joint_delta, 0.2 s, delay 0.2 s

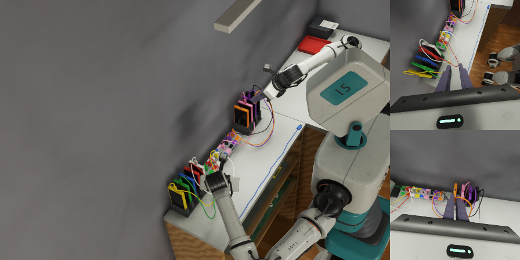R joints 113 49 -93 121 -108 82 73, 527 -188 242, 64 -1 -77, 0 -100 0, 6. L joints 101 81 -79 117 -65 77 -25, 421 257 230, 27 -49 -83, -89 -45 -3, 24. Torso joints 356. Base. Camera -141 1035 1544, 44 -53 -72, -83 -55 -11

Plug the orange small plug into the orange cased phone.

R481468476417480456462494 L502499501500501502501500 T499 B500500500
